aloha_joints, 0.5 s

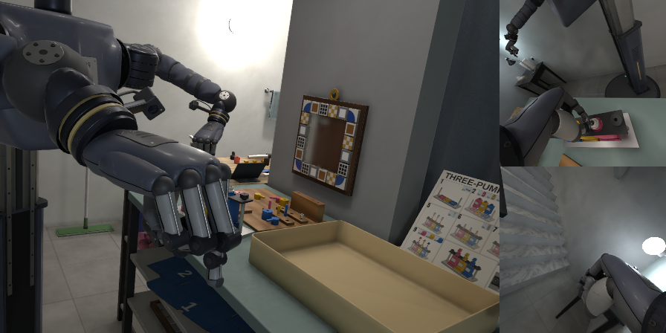R joints 94 62 -97 96 41 -40 61, 688 -332 296, 43 1 -90, 90 -1 43, 0, tips 21 44 80, 18 47 124, 6 44 75, -10 40 66, -22 39 60. L joints 81 129 -102 125 124 -73 -99, 168 423 169, 0 -3 -100, -14 99 -3, 1, tips 15 -35 124, 16 -56 126, 6 -45 63, -10 -43 56, -22 -42 51. Torso joints 787. Base. Camera 839 -593 456, -43 88 -22, 88 46 12
[1.411, 2.253, -1.782, 2.173, 2.169, -1.277, -1.727, 0.01, 0.015, -0.035, 0.124, 0.016, -0.056, 0.126, 0.006, -0.045, 0.063, -0.010, -0.043, 0.056, -0.022, -0.042, 0.051, 1.641, 1.078, -1.697, 1.682, 0.717, -0.703, 1.061, 0.00, 0.021, 0.044, 0.080, 0.018, 0.047, 0.124, 0.006, 0.044, 0.075, -0.010, 0.040, 0.066, -0.022, 0.039, 0.060, 0.787, 0.000, 0.000, 0.000]

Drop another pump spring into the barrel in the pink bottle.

[1.413, 2.239, -1.816, 2.161, 2.161, -1.253, -1.744, 0.00, 0.016, -0.046, 0.120, 0.018, -0.044, 0.121, 0.006, -0.045, 0.063, -0.010, -0.043, 0.055, -0.021, -0.041, 0.051, 1.641, 1.076, -1.697, 1.681, 0.717, -0.704, 1.062, 0.00, 0.021, 0.044, 0.080, 0.018, 0.048, 0.125, 0.006, 0.044, 0.075, -0.010, 0.040, 0.066, -0.023, 0.038, 0.060, 0.787, 0.000, 0.000, 0.000]
